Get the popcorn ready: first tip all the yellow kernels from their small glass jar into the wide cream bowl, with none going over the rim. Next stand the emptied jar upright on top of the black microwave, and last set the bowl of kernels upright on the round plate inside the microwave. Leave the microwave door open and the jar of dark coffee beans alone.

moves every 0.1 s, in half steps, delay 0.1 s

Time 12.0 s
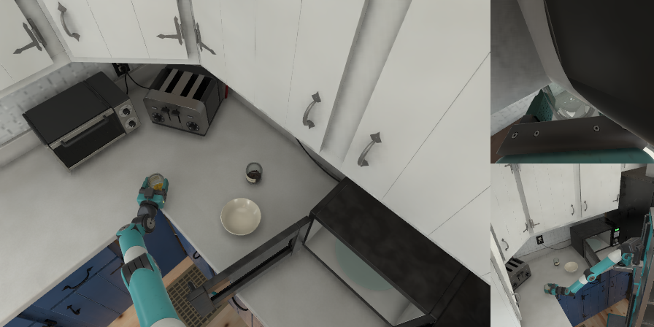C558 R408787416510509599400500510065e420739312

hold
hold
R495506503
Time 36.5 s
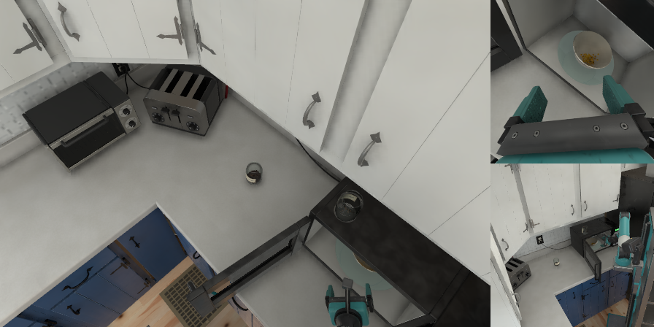C558 R573754304531559575591459494094e537654250

hold
hold
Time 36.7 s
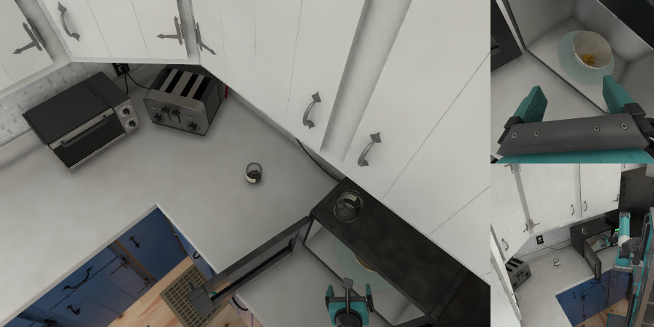C558 R573754304531559575591459494094e537654250

done
